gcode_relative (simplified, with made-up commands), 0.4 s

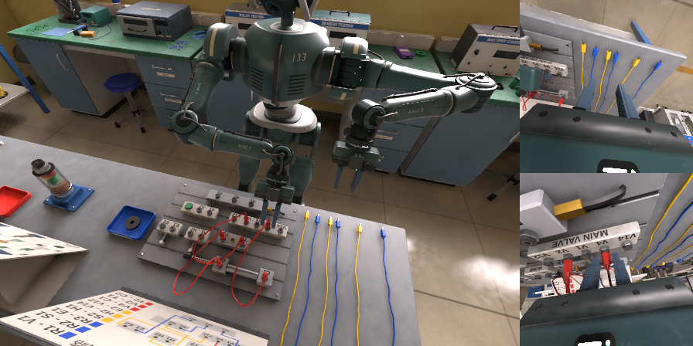R 485 73 65, 66 0 -75, 0 100 -1, 23. L 370 266 173, 31 0 -95, 0 100 0, 36. Base. Camera 860 143 710, -65 -17 -74, -27 96 1

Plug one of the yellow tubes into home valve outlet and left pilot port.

T1 G91 G1 X-27.2 Y-1.1 Z33.1 A0.4 B2.3 C0.0 S23.4
T2 G91 G1 X3.3 Y-13.9 Z-16.0 A-0.2 B11.7 C0.0 S36.4
